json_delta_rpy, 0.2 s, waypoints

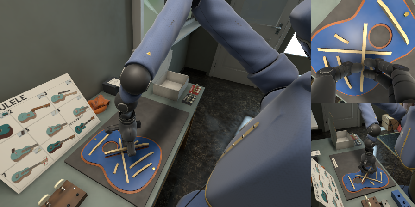R 503 230 51, 3 -1 -100, 86 -51 3, 1, tips 0 -13 159, 15 11 160, -15 11 160. Base. Camera 171 483 625, 49 -62 -62, -76 -65 6

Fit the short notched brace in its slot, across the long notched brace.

{"arm": {"position": {"x": 0.0, "y": 0.0, "z": -4.0}, "rotation": {"roll": 0.1, "pitch": 0.1, "yaw": 0.0}, "grip": 0.00, "thumb": {"thumb_x": 0.0, "thumb_y": 3.2, "thumb_z": -1.6}, "index": {"index_x": 0.0, "index_y": -2.0, "index_z": -0.7}, "middle": {"middle_x": 0.0, "middle_y": -2.7, "middle_z": -1.2}}, "base": {"forward": -0.1, "left": 0.0, "turn_left": 0.0}}
